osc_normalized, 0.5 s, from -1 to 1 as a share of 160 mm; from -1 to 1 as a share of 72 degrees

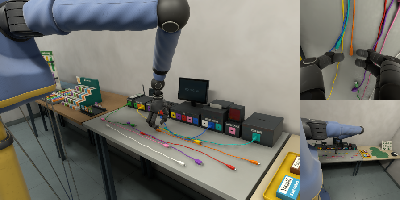R 561 -480 41, 5 10 -99, -98 18 -3, 29, tips 0 -26 158, 15 25 160, -15 25 160. Base. Camera -368 -1119 570, 77 57 -31, 57 -82 -9

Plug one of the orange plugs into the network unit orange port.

[-0.014, -0.032, -0.198, -0.028, -0.045, 0.017, 0.80, 0.000, 0.027, -0.014, 0.000, -0.031, -0.013, 0.000, -0.031, -0.014, 0.000, 0.000, 0.000]
